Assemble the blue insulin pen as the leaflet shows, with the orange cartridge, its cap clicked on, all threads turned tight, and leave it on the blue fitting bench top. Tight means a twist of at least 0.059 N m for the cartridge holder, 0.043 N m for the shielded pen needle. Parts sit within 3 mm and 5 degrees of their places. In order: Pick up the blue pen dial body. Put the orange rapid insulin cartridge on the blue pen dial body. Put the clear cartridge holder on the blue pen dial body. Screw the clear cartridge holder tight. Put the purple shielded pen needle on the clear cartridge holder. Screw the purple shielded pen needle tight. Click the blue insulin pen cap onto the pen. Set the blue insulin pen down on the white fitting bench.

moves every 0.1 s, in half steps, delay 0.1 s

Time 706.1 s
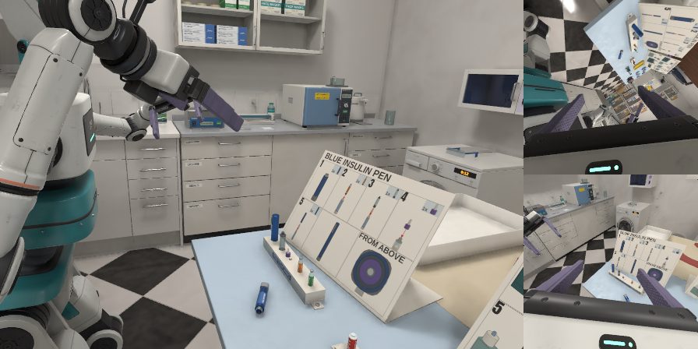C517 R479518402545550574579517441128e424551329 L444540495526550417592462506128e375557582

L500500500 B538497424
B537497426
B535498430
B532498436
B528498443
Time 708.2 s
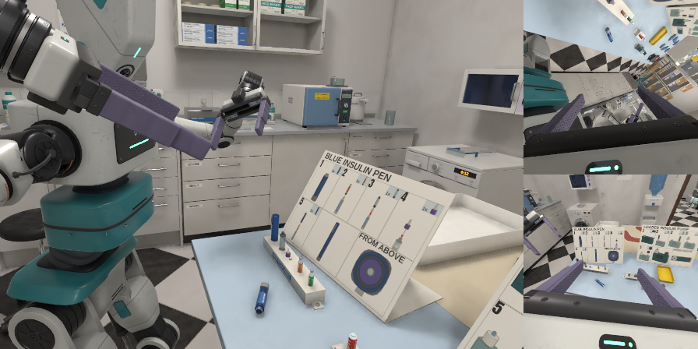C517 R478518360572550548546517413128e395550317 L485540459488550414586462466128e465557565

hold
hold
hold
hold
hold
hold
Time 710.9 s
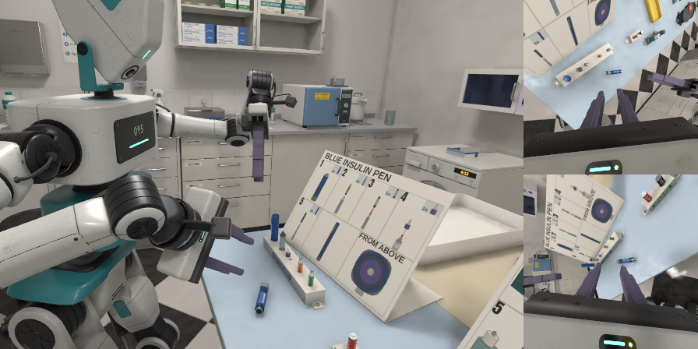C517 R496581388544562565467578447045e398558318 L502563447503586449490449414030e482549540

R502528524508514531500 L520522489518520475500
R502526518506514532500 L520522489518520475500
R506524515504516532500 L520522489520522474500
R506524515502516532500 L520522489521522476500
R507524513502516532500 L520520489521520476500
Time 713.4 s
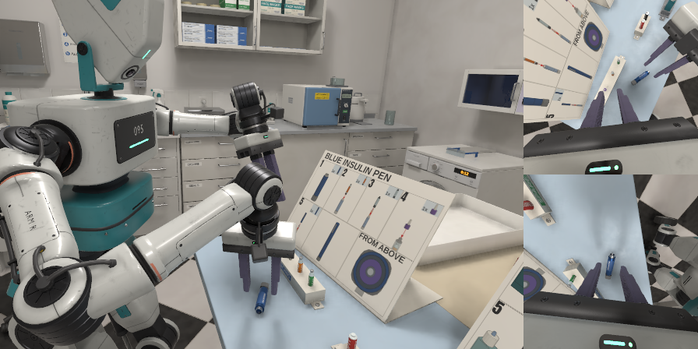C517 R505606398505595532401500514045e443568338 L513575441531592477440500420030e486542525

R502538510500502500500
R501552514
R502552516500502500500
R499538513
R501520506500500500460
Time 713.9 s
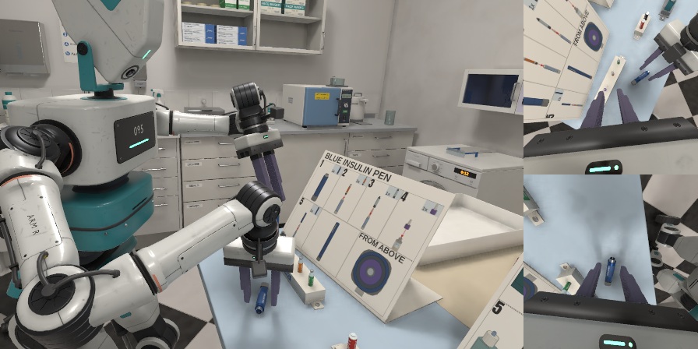C517 R505616401505595532401500515045e442572339 L513575441531592477441500420030e486542525

R501510504500500500460
R500506502500500500460
R500502500500500500462
R500500500
hold
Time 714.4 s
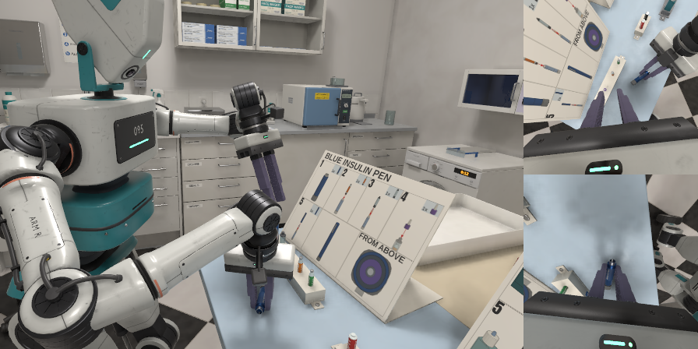C517 R505619402505595532401500515018e442573340 L513575441531592477441500420030e486542525

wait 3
R500486500
R499474502501498498500
R498474507502490493500
R498478509503480489500
R499482511506474484500
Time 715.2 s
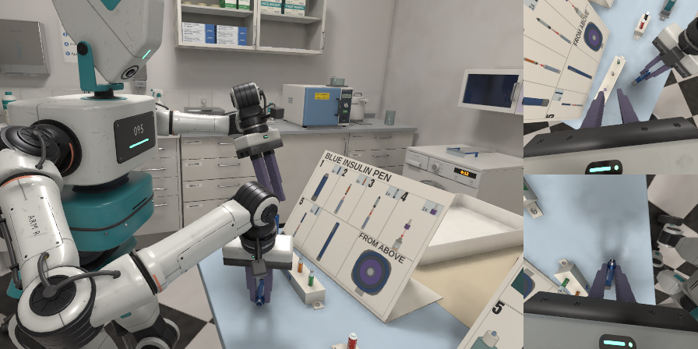C517 R505614403506594533400503509018e442572339 L513575441531592477440500420030e486542525

R497486513508470482500
R497490513508468482500 L501502498
R497492513507468480500 L505504495
R497494513507470480500 L507506494
R496494516507470480500 L508506492
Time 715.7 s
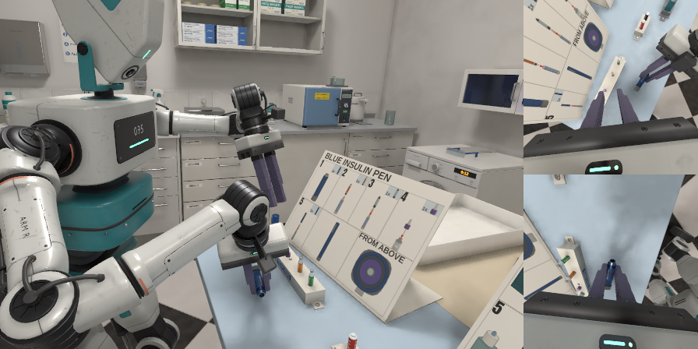C517 R504611406512590542404522481018e438572337 L514576440531592477441500420030e486542524

R496494516505470480500 L510506491
R496494516505470480500 L510508491
R497496513507468480500 L508508490
R497494513507468478500 L508506490
R495494514507470478500 L510506491
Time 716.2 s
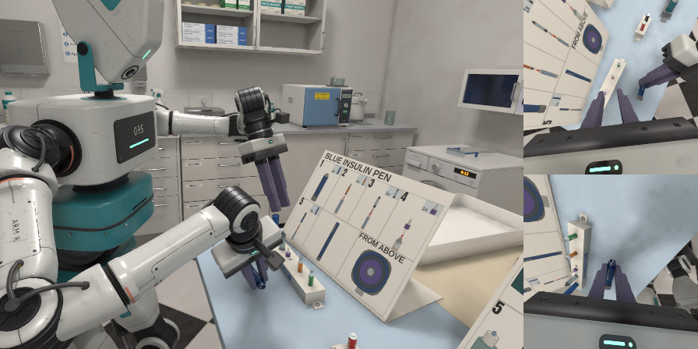C517 R503610411516585551420541456018e434573335 L516577437531592477440500420030e487543522

R495494514505472478500 L508506492
R496494516504472476500 L508506492
R496494516504472476500 L508506492
R495494514504472476500 L508506492
R495494514506472476500 L510508491
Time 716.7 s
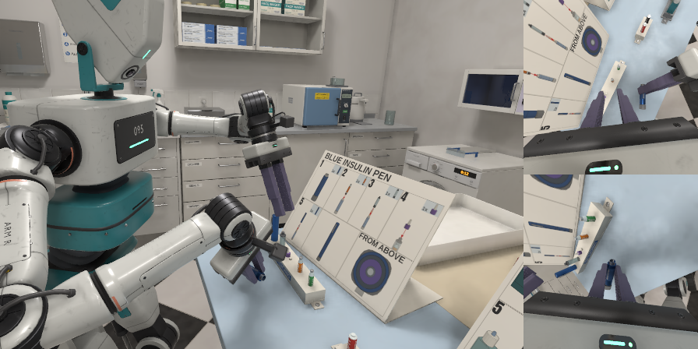C517 R502608415519578559446559440018e430575333 L519579435531592477440500420030e487543520

R495494514506472476500 L510508491
R495496514504472474500 L508506492
R496494516504474474500 L508506492
R496494516504474474500 L508508490
R495494514503474472500 L510508489
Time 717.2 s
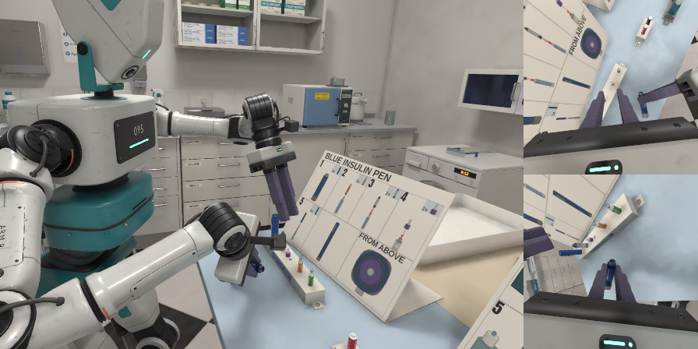C517 R501606419520571568479571432018e427576333 L521581433531592477440500420030e487544518

R495494514503474472500 L510508491
R495494514503476472500 L508508492
R495494514503478470500 L508510492
R495494514503478470500 L508510492
R497494513503478470500 L508510492
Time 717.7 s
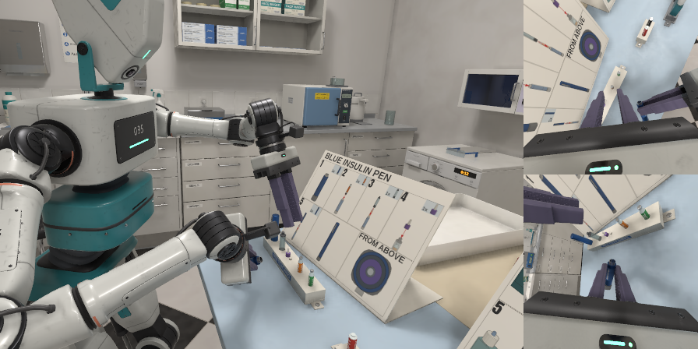C517 R499605422522563574515573433018e423579332 L524584430531592477441500420030e487545515

R497494513502478468500 L508512492
R495494514502478468500 L508514492
R495492514500480469500 L508516492
R495494514500480469500e489516507 L508518492
R495494514502480468500 L506520492
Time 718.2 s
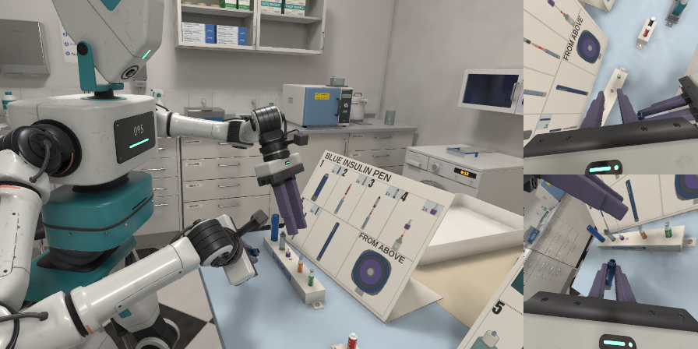C517 R498603426524556580549564441018e420581333 L526588428531592477441500420030e487546513

R495494514502482468500 L507522494
R495492514502484467500 L507534494
R495494514502484467500 L505546495
R497494511500484467500 L503562497e497526503
R497492511500484467500 L504568499e495528505
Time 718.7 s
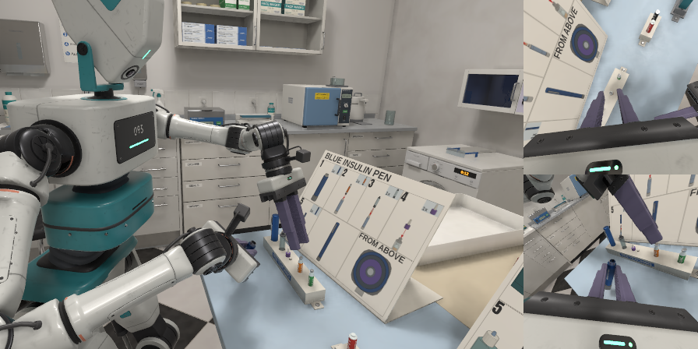C517 R497601430526546585576544452018e417585334 L528597426531592477440500420030e486550512

R493494514502484467500 L506556499
R495494514501484465500 L505534497
R495494514501484465500 L505518495
R495494512500484467500 L503510497
R497494511501488471500 L501506498
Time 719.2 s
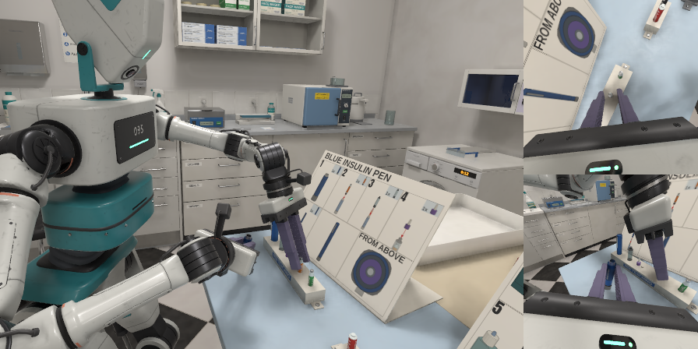C517 R496599433526537589592516466018e414589337 L529608425531592477440500420030e485556511

R496496509500490477500 L502504500
R497498505500494485500
R499498502500496492500 L500500500
R499498502501498496500
hold
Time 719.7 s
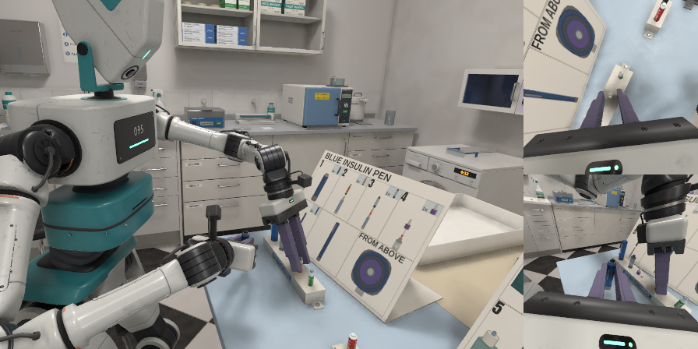C517 R495598435526533591596501472018e413591339 L529609425531592477441500420030e485556511

R500500500
hold
hold
R500500500500500498500
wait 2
L499498502500500500478
L499496502
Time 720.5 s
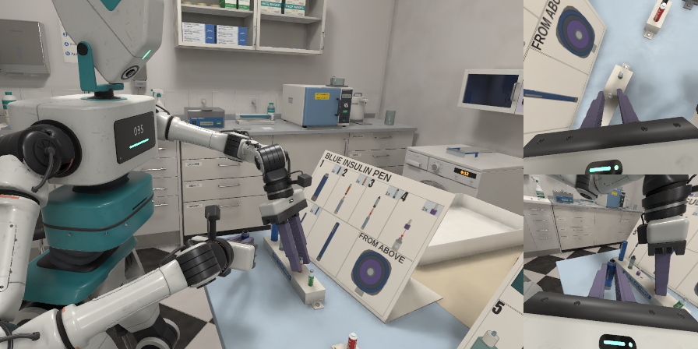C517 R495598435526532591596500472018e412592339 L529609425531592477440500420030e485556511

hold
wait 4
L500500500500500500497
hold
hold
L500486500
